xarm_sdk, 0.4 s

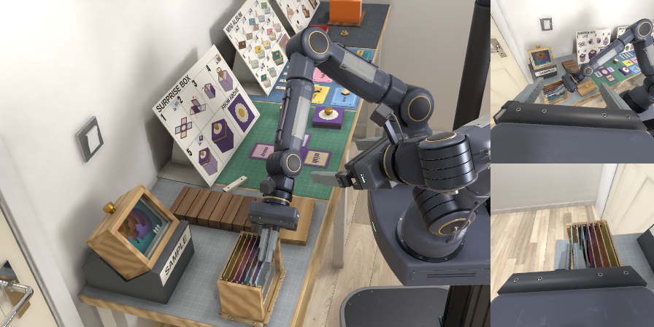R 457 249 138, 23 79 -57, 96 -28 0, 5. L 301 326 467, 60 -66 -46, -72 -69 4, 110. Base. Camera 392 1103 1072, 8 -79 -61, -100 -4 -9
right.set_servo_cartesian([456.9, 249.1, 138.2, -179.7, -55.1, 73.3])
right.set_gripper_position(40)
left.set_servo_cartesian([300.8, 325.7, 466.8, 175.2, -62.4, -42.2])
left.set_gripper_position(850)
base.move(0.0, 0.0, 0.0)

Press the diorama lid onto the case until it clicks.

right.set_servo_cartesian([454.0, 239.1, 168.0, -180.2, -55.3, 74.2])
right.set_gripper_position(349)
left.set_servo_cartesian([300.6, 325.7, 466.9, 175.4, -62.4, -42.4])
base.move(0.1, 0.0, 0.0)
